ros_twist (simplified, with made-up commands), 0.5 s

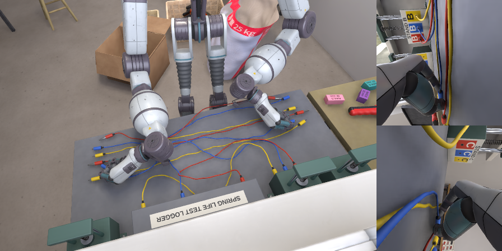R 570 -419 14, -44 -75 -49, 84 -54 7, 10, tips 19 37 153, 23 79 155, 9 54 93. L 423 331 14, -3 87 -49, -100 -7 -6, 10, tips 19 -37 153, 23 -79 155, 9 -54 92. Camera 966 -83 828, -57 -1 -82, 6 100 -6

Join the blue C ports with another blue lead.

right_twist: {linear: {x: 0.000, y: 0.000, z: 0.000}, angular: {x: 0.00, y: 0.00, z: 0.00}}
right_gripper: {position: 0.000}
right_thumb: {thumb_x: -0.001, thumb_y: 0.014, thumb_z: 0.000}
right_index: {index_x: 0.004, index_y: -0.017, index_z: 0.001}
right_middle: {middle_x: 0.000, middle_y: 0.000, middle_z: 0.000}
left_twist: {linear: {x: 0.001, y: -0.001, z: 0.004}, angular: {x: 0.00, y: 0.00, z: 0.00}}
left_gripper: {position: 0.002}
left_thumb: {thumb_x: -0.001, thumb_y: -0.011, thumb_z: 0.000}
left_index: {index_x: 0.002, index_y: 0.013, index_z: 0.001}
left_middle: {middle_x: 0.000, middle_y: 0.000, middle_z: 0.000}
